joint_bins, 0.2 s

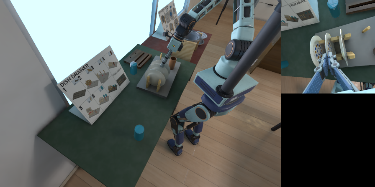R joints 36 49 90 139 113 -41 59, 286 276 194, 5 34 -94, 66 -72 -22, 4. Torso joints 404. Base. Camera -308 780 796, 55 -33 -77, -46 -89 4

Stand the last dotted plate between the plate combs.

128 128 128 128 128 128 128 33 128 128 128 128
